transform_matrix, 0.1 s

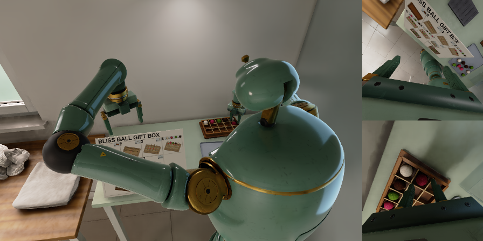R 499 -462 65, 1 -1 -100, -95 -31 -1, 42. L 426 277 433, 0 0 -100, 0 -100 0, 110. Base. Camera -178 433 891, 66 -44 -61, -58 -81 -3
right matrix: 0.311 -0.950 0.009 0.499 -0.950 -0.311 -0.008 -0.462 0.010 -0.006 -1.000 0.065; gripper: 0.042
left matrix: 1.000 0.001 0.003 0.426 0.001 -1.000 -0.002 0.277 0.003 0.002 -1.000 0.433; gripper: 0.110
base: 0.000 0.000 0.000

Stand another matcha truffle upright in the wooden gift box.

right matrix: 0.336 -0.942 0.001 0.478 -0.942 -0.336 0.002 -0.445 -0.002 -0.002 -1.000 0.081
left matrix: 1.000 0.001 0.004 0.425 0.001 -1.000 -0.002 0.277 0.004 0.002 -1.000 0.433
